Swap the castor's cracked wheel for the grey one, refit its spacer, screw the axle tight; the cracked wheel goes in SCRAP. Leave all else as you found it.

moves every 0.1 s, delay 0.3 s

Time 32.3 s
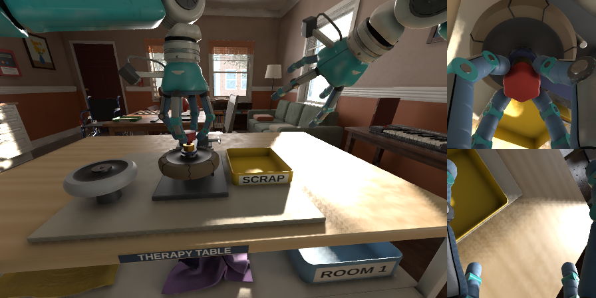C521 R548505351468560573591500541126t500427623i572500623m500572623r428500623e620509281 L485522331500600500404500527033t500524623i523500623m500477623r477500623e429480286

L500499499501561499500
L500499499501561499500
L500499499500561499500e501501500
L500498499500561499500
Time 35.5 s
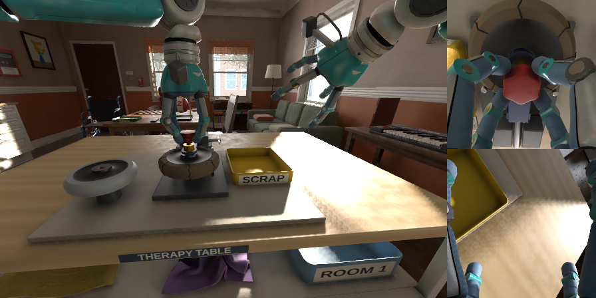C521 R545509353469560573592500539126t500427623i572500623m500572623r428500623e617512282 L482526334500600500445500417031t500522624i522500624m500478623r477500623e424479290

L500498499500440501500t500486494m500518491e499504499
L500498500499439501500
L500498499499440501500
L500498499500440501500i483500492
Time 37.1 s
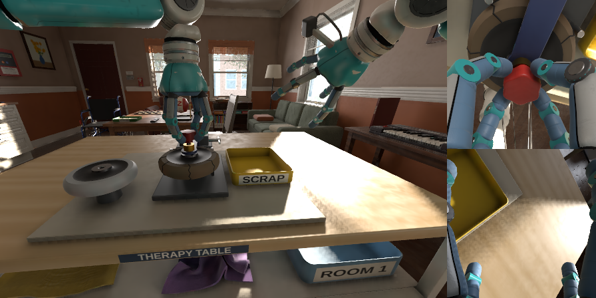C521 R545509353469560573592500539126t500427623i572500623m500572623r428500623e617512282 L482526334500600500525500597027t500520623i520500622m500479623r479500623e425481290

L501497499500440501500r524500486
L501498499500441501500
R500499499 L501497499500440501500
L500497499499440501500
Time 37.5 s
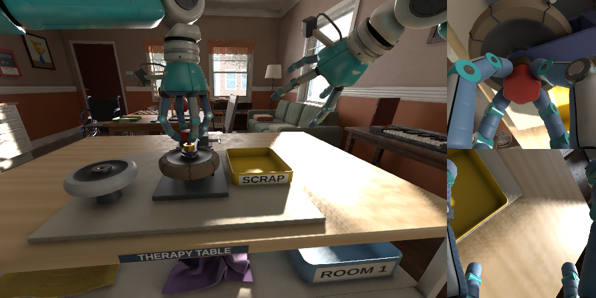C521 R545509353469560573592500539126t500427623i572500623m500572623r428500623e617512282 L482525334500600500442500581027t500520623i520500622m500479623r479500622e425482290

L500497499499441500500
L500498499500444500500
L500499499500465501500
L500499500500486501500
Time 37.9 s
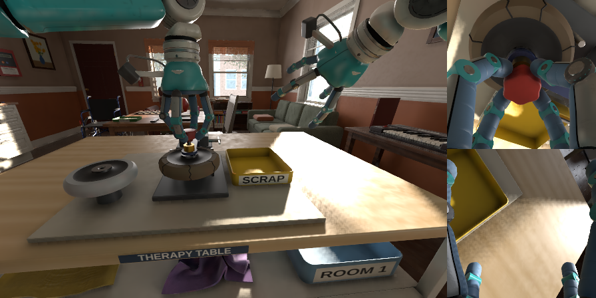C521 R548506351468560573591500541126t500427623i572500623m500572623r428500623e620509281 L485522331500600500400500506027t500520623i520500622m500479622r479500622e429480286

Lt500485493i480500490m500521489r521500489
L500498499t500488495i484500493m500517492r517500492
L500497499t500486494i481500491m500519490r519500490
L500491499t500485493i480500490m500521489r521500489
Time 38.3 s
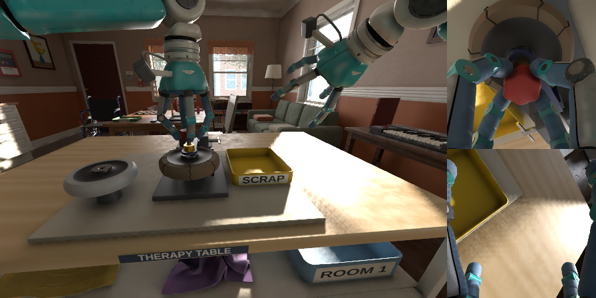C521 R545509353469560573592500539126t500427623i572500623m500572623r428500623e616512282 L482525334500600500406500465027t500520623i520500622m500479622r479500622e426484290

L500483499i479500489
L501474499t500484492
L501469500i478500488m500523487r523500487
L500470500t500481490i475500486m500526485r526500485e501475500
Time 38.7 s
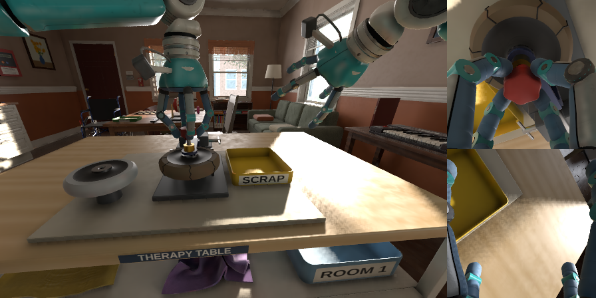C521 R548506351468560573591500541126t500427623i572500623m500572623r428500623e620509281 L485520331500600500407500464027t500520623i520500623m500479622r479500622e429480286

L500474499t500479488i472500483m500528482r528500482e500475500
Re500499500 L500484499t500478488i471500482m500529482r529500481e499485499
hold
Lt500484492i479500488m500522488r522500488
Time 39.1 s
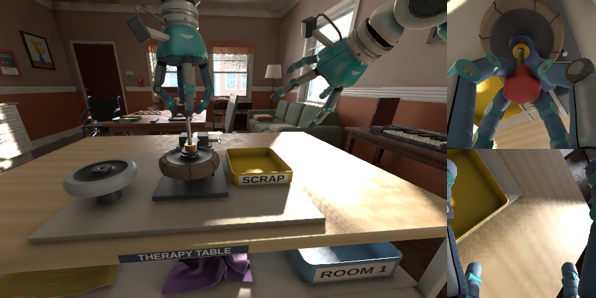C521 R548506351468560573591500541126t500427623i572500623m500572623r428500623e620509281 L485508331500600500407500464027t500520623i520500622m500479622r479500622e430472287

Lt500485492i480500489m500521489r521500489
hold
Rt500494497i506500497m500506497r494500497
Rt500483491i517500491m500517491r483500491
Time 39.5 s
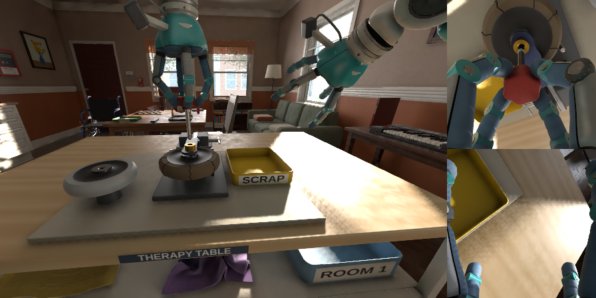C521 R548506351468560573591500541126t500427623i572500623m500572623r428500623e620509281 L485506331500600500407500464027t500520623i520500622m500479622r479500622e430468286

Rt500474482i527500482m500527482r473500482
Rt500474479i527500478m500527478r473500478
Rt500483484
hold
Ri505500494
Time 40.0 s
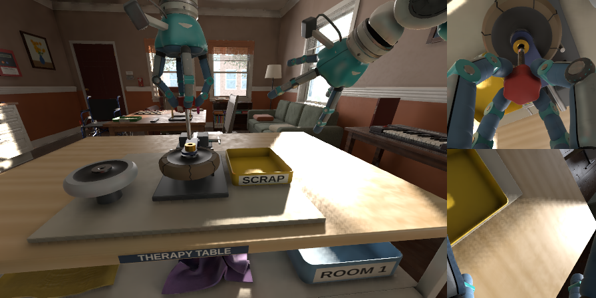C521 R548506351468560573591500541126t500407611i592500613m500592612r408500612e620509281 L485506331500600500407500464027t500520623i520500622m500479622r479500622e430468286

hold
Rt500502502i499500501m500499501r501500501 L499497499500501500500
Rt500512509i490500508m500491507r509500507 L493489497500502500500e492490498
Rt500511509i490500508m500491507r509500507 L484480496500504500500e484480496
Rt500506504i493500505 L473474493502505501500e472472492
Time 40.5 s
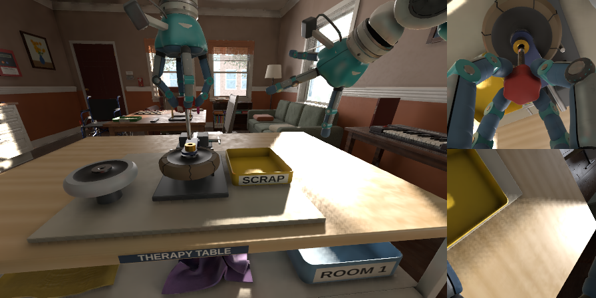C521 R548506351468560573591500541126t500396600i603500602m500602602r398500603e620509281 L485506331500600500407500464027t500520623i520500622m500479622r479500622e430468286

R498498498i499500500m500499500r501500500 L464473490505506502500e463468488
R492500492t500497495i502500497m500502497r498500497 L455480488508505504500e453475483
R483502485t500505503i515500486m500514486r486500486 L450489487510504505500e451485481
R472504479499499500500t500508506 L448495487512502506500e450494478
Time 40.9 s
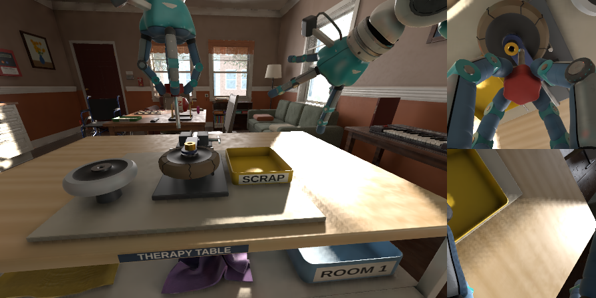C521 R548505351468560573591500541126t500411614i591500613m500592613r408500613e620508282 L479499330499600501405500469027t500520623i520500622m500479622r479500622e423460285

R465506474498498500500t500502501i510500490m500510490r490500490 L448498487513502506500e452497475
R462507470498498499500t500510505i492500507m500494505r506500505 L449498487513502506500
R461506469499498499500t500506503i494500505m500498501r502500501 L450498486513501506500
R460507469499498499500t500503503i494500504m500495503r505500503 L448498486514501507500
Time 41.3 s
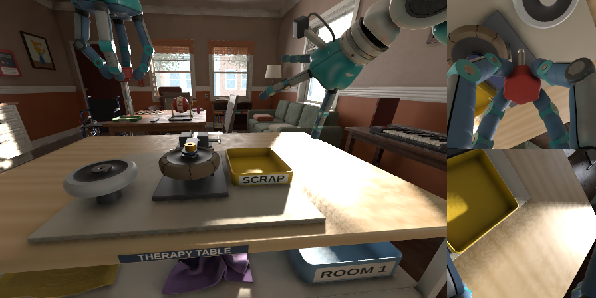C521 R538511348468561573592500540126t500411613i599500606m500597607r403500607e613514284 L455497328493599516403497475027t500520623i520500622m500479622r479500622e399457280

R460507470498498499500t500501502m500500499r500500499 L449499487513502507500
R460507470i501500498r500500498e468495516 L449499487513502507500
R460509471498498500500t500501501i502500497m500502497r498500497e472483518 L449499487513501506500
R459515475498498500500i508500493m500505495r501500499e474477519 L448499486513501506500
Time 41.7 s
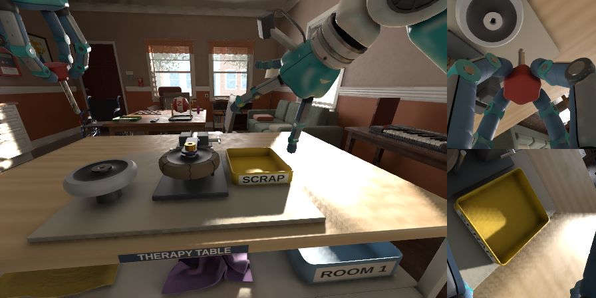C521 R524510333466563570590500544126t500418617i592500612m500593611r407500611e604513289 L436493320485592535403493475027t500520623i520500622m500479622r479500622e383452262

R460521482i515500486m500514486r508500505e473480516 L449499487513502507500
R465527491t500502501i512500489m500512488r505500503e472495507 L451499488513502507500
R469530498499499500500t500514506i495500504m500498502r514500508 L454499488512501506500
R477526500t500500499i498500502m500505495r505500504 L463498490509501505500
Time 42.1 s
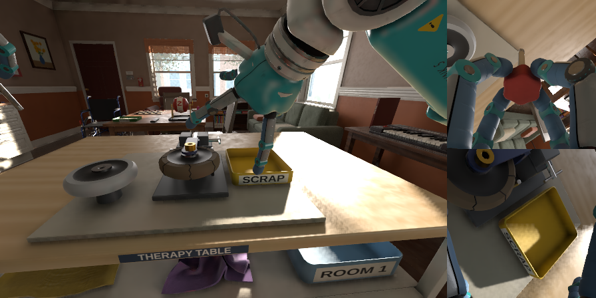C521 R507516321465565568589500546126t500418618i591500613m500590613r408500611e591508296 L413494315477582553404489476027t500520623i520500622m500479622r479500622e369454242

R484517501t500497498i491500506m500496502r503500502 L475498493507501503500
R492508501500500500500i497500501m500496502 L488498496
Ri495500502m500492505 L496499498
Ri491500506m500489507
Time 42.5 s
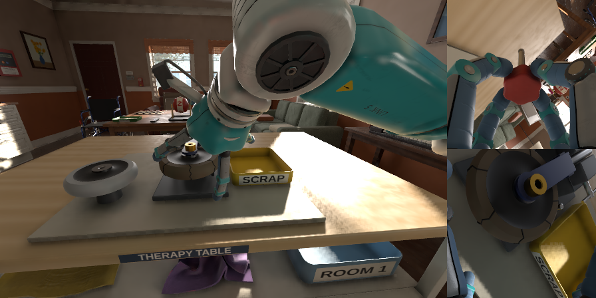C521 R490531322466566567589500545126t500426621i595500610m500595609r419500618e578513299 L391497314473570566404484477027t500520623i520500622m500479622r479500622e357457225

Rt500501501i497500502m500498502r505500503
Rt500513505i483500509m500484508r523500508
R500499500t500499500i495500503m500495503r499500500 Lt500485493i479501490m499521489r522501489
R497504506t500504502i488500506m500487506r506500502 Li479501490m499521489r522501489
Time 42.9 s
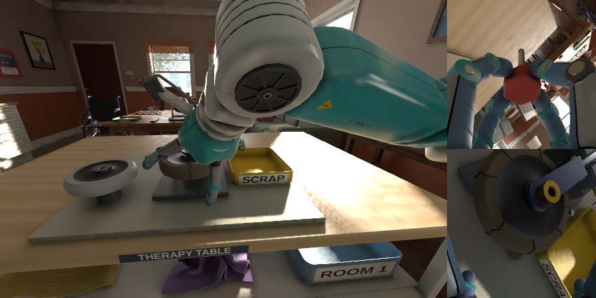C521 R488534322466566567589500545126t500419618i590500612m500589613r418500618e576514298 L388497313473567569404484477027t500520623i520500622m500479622r479500622e357457220

R494510513t500493497i502500500m500501500r488500495 Li479501490m499521489r522501489
R491512516i502500499 Li479501489m499521489r522501489
R491511516i504500498 Li479501489m499521489r522501489
R491508515r497500498 Li479501489m499521489r522501488
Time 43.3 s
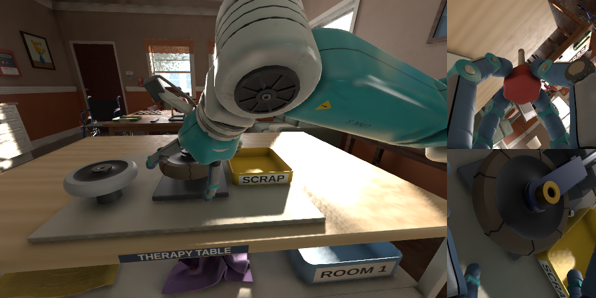C521 R488534323466566567589500545126t500422620i579500619m500580618r425500622e576514298 L388497313473567569404484477027t500520623i520500623m500479622r479500622e357457221

R493504513 Li479501489m499521489r522501488
R496501508 Li479501489m499521489r522501488
Li479501489m499521489r522501489
R500499499 Li479501489m499521489r522501489
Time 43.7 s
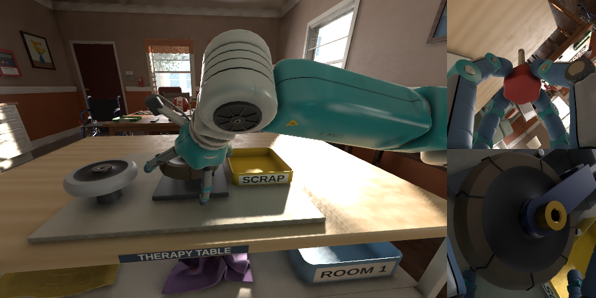C521 R484540330466566567589500545126t500419618i581500618m500581618r419500618e574515298 L388497313473567569404484477027t500520623i520500623m500479622r479500622e357457221

Li479501489m499521489r522501489
Li479501489m499521489r522501488
Li479501489m499521489r522501488
Rt500507504m500488505 Li479501489m499521489r522501488
Rm500484507 Li479502489m499521489r522501488
Rt500513506m500484506 Li479502489m499521489r522502488
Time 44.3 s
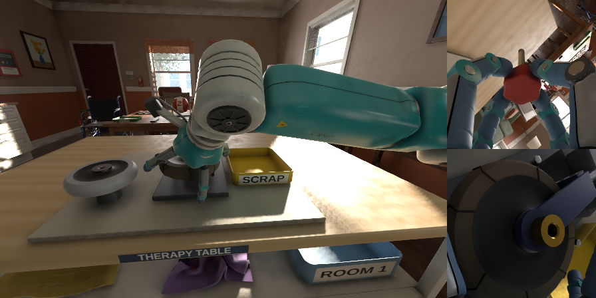C521 R483540333466566567589500545126t500418618i581500618m500581618r419500618e573514298 L388497314473567569404484477027t500520623i520500623m500479622r479500622e357457221

Rm500483505 Li479502489m499521489r522502488
Rt500507503m500483504 Li479502489m499521489r522502488
Rt500504501m500483503 Li479502489r522502489
Rt500503501m500483503 Li479502489r522502489
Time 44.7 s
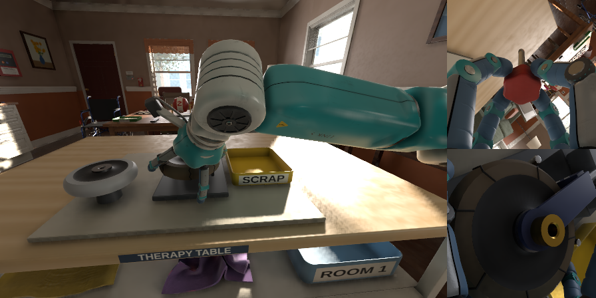C521 R483540333466566567589500545126t500428623i581500618m500568624r419500618e573514298 L388497313473567569404484477027t500520623i520500623m500479622r479500622e357457221

Rt500503501m500483503 Li479502489r522502489
Rt500506501m500483502 Li479502489m499521489r522502488
Rt500508502 Li479502489m499521489r522502488
Rt500509503m500484502 Li479502488m499521489r522502488
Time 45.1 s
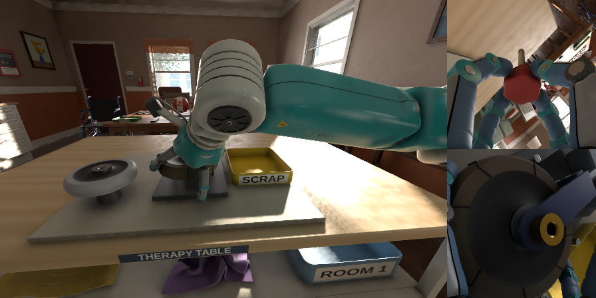C521 R483540333466566567589500545121t500428623i581500618m500563625r419500618e573514298 L388497313473567569404484477027t500520623i520500623m500479622r479500622e357457221

Li479502489r522502489
Li479502489m499521489r522502488
Li479502489m499521489r522502488
Li479502489m499521489r522502488
R500499500 Li479502489m499521489r522502488
Li479502489m499521489r522502488
Li479502489m499521489r522502488
Li479502489m499521489r522502488
Li479502489m499521489r522502488
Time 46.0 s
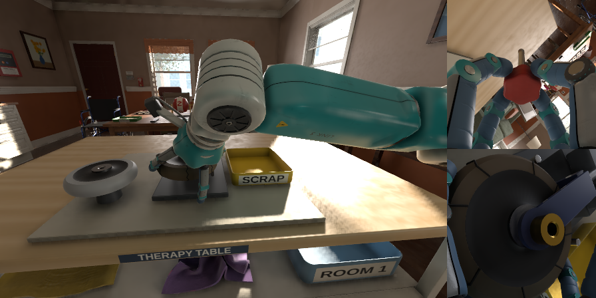C521 R483540332466566567589500545120t500428623i581500618m500561626r419500618e573514298 L388497313473567569404484477027t500520623i520500623m500479622r479500622e357457221

R501499499 Li479502489m499521489r522502488
R506499493 Li479502489m499521489r522502488
R513498486 Li479502489m499521489r522502488
R518498481 Li479502489m499521489r522502488
R522498478 Li479502489m499521489r522502488
R526497473 Li479502489m499521489r522502488
R531495471 Li479502489m499521489r522502488
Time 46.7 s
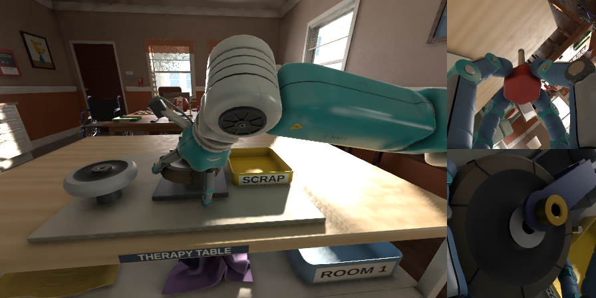C521 R489537326465566567589500546120t500428623i581500618m500561626r419500618e579511297 L391494310472567568404484476027t500520623i520500623m500479622r479500622e361453216

R537489480498497499500 Li479502489m499521489r522502488
R542481495496494497500 Li479502489m499521489r522502488
R542476513494492496500 Li479502489m499521489r522502488
R538476526493490495500 Li479502489m499521489r522502488
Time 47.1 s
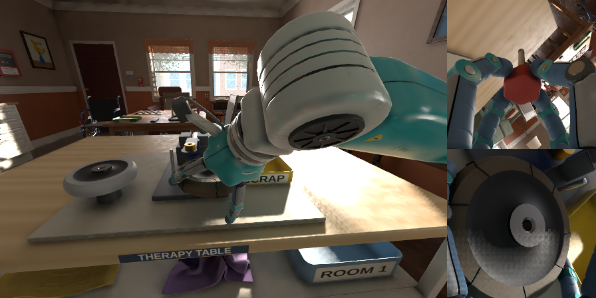C521 R501536315465566566588500547120t500428623i581500618m500561626r419500618e588513294 L391494310472567568404484476027t500520623i520500623m500479622r479500622e361453216

R529484539492489494500 Li479502489m499521489r522502488
R519493549492489493500 Li479502489m499521489r522502488
R511499555492490493500e498483506 Li479502489m499521489r522502488
R506503555492490493500 Li479502489m499521489r522502488
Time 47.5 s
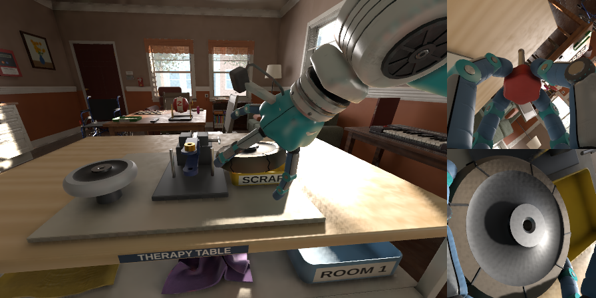C521 R515531324462574556582499557120t500428623i581500618m500562626r419500618e605505293 L388497313473567569404484477027t500520623i520500623m500479622r479500622e357457221

R505505554492490493500 Li479502489m499521489r522502488
R505504551494491493500 Li479502489m499521489r522502488
R504503541495492495500 Li479502489m499521489r522502488
R503502528496494496500 Li479503489m499521489r522502488
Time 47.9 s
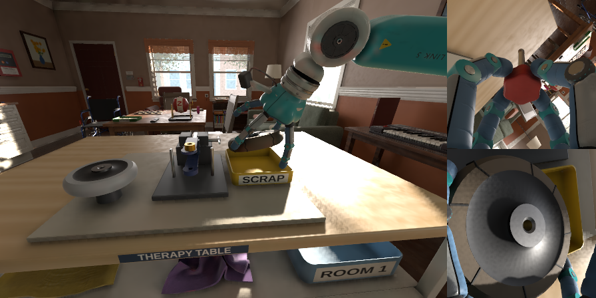C521 R523528346462584539571500570120t500428623i581500618m500562626r419500618e610492295 L391493310472567568404484476027t500520623i520500623m500479622r479500622e361453216

R502500513 Li479503489m499521489r522502488
R501498503 Li479503489m499521489r522503488
Li479503489m499521489r522503488
Li479503489m499521489r522503488
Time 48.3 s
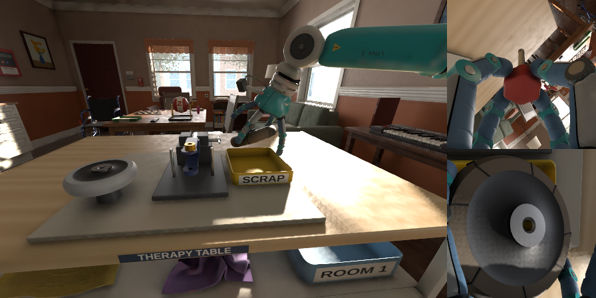C521 R524531361465589528564501577120t500428623i581500618m500562626r419500618e600489300 L391493310472567568404484476027t500520623i520500623m500479622r479500622e361453216

R500500499 Li479503489m499521489r522503488
R500510500498500498500 Li479503489m499521489r522503488
R499520500496500495500 Li479503489m499521489r522503488
R498525499495500494500 Li479503489m499521489r522503488
R499525499495500493500 Li479503489m499521489r522503488
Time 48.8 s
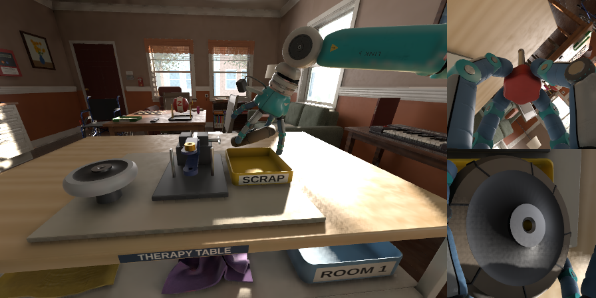C521 R524531361465589529564500577120t500428623i581500618m500562626r419500618e599489300 L391493310472567568404484476027t500520623i520500623m500479622r479500622e361453216

R501518498495500494500 Li479503489m499521489r522503488
R501509498496500495500 Li479503489m499521489r522503488
R501505498496500495500 Li479503489m499521489r522503488
R501505497496500495500 Li479503489m499521490r522503488
